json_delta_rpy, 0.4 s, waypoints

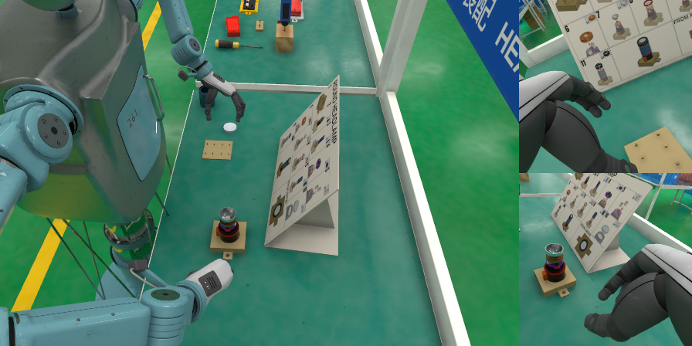R 301 -307 183, -27 40 -88, 83 56 0, 12, tips 16 28 124, 15 66 125, 6 43 74. L 273 272 105, 0 -34 -94, -100 -5 1, 74, tips 16 -2 124, 24 -91 126, 6 -91 125. Base. Camera 414 -670 904, -2 67 -75, 100 4 1

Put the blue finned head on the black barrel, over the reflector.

{"right": {"position": {"x": 0.5, "y": -0.3, "z": -0.2}, "grip": 0.12, "thumb": {"thumb_x": 0.2, "thumb_y": 0.0, "thumb_z": -0.5}, "index": {"index_x": -0.2, "index_y": -0.1, "index_z": 0.0}, "middle": {"middle_x": 0.4, "middle_y": 0.5, "middle_z": 0.1}}, "left": {"position": {"x": -55.2, "y": 137.7, "z": -0.5}, "rotation": {"roll": 12.4, "pitch": 0.8, "yaw": 7.8}, "middle": {"middle_x": 0.0, "middle_y": -0.2, "middle_z": 0.0}}, "base": {"forward": 0.0, "left": -0.1, "turn_left": 0.0}}
